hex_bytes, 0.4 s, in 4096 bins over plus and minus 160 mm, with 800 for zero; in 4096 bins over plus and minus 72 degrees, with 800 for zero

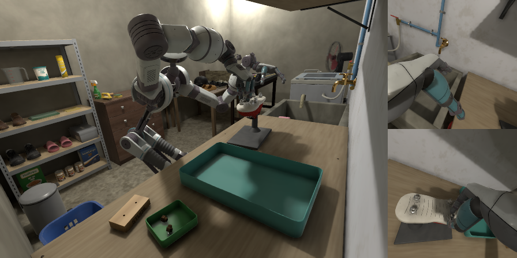R 233 245 977, 0 100 0, 54 0 -84, 9, tips 20 37 153, 24 77 154, 9 56 79. L 513 246 1363, 0 68 -73, -100 3 2, 119, tips 21 13 152, 30 -130 154, 6 -130 154. Camera 467, -3 37 93, 100 8 0

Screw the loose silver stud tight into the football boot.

80680A7F78077F6374E918107F58017FE8137FF8017FF8497FF7FF7FF800800800000800800800800800800800800800
